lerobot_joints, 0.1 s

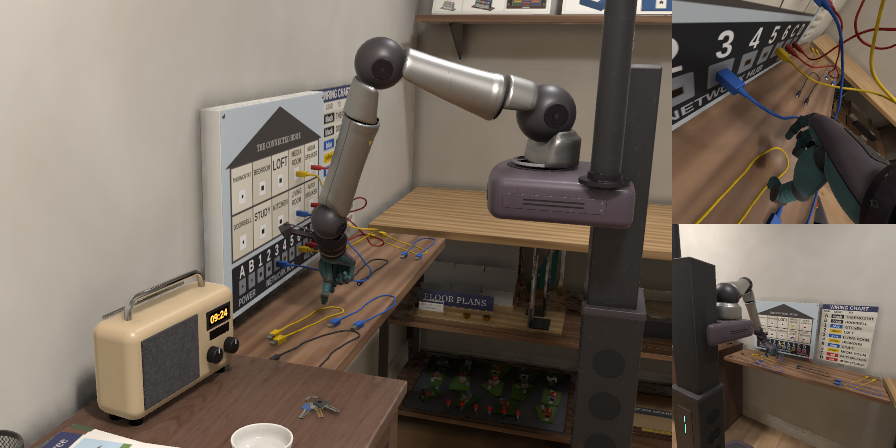R joints -25 74 -14 91 131 -32 -30, 521 -4 41, 5 0 -100, 12 -99 0, 43, tips 15 7 118, 15 86 119, 6 44 74, -10 40 66, -22 39 60. Torso joints 865. Base. Camera -43 1598 624, 31 -92 -24, -95 -33 1
{"j1.pos": -25.1, "j2.pos": 74.0, "j3.pos": -13.7, "j4.pos": 90.9, "j5.pos": 131.2, "j6.pos": -31.8, "j7.pos": -29.9, "grip.pos": 44, "thumb_x.pos": 14.9, "thumb_y.pos": 7.3, "thumb_z.pos": 118.0, "index_x.pos": 14.9, "index_y.pos": 86.5, "index_z.pos": 119.3, "middle_x.pos": 5.9, "middle_y.pos": 43.6, "middle_z.pos": 74.5, "ring_x.pos": -9.9, "ring_y.pos": 40.1, "ring_z.pos": 66.0, "little_x.pos": -21.6, "little_y.pos": 39.2, "little_z.pos": 59.6, "t1.pos": 865.0, "forward.pos": 0.0, "left.pos": 0.0, "turn_left.pos": 0.0}

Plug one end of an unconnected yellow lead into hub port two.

{"j1.pos": -25.2, "j2.pos": 70.3, "j3.pos": -12.8, "j4.pos": 92.8, "j5.pos": 131.6, "j6.pos": -33.8, "j7.pos": -31.3, "grip.pos": 45, "thumb_x.pos": 14.8, "thumb_y.pos": 7.4, "thumb_z.pos": 117.9, "index_x.pos": 14.9, "index_y.pos": 86.9, "index_z.pos": 119.6, "middle_x.pos": 5.9, "middle_y.pos": 43.6, "middle_z.pos": 74.6, "ring_x.pos": -9.9, "ring_y.pos": 40.1, "ring_z.pos": 65.8, "little_x.pos": -21.4, "little_y.pos": 39.2, "little_z.pos": 59.6, "t1.pos": 865.0, "forward.pos": 0.0, "left.pos": 0.0, "turn_left.pos": 0.0}
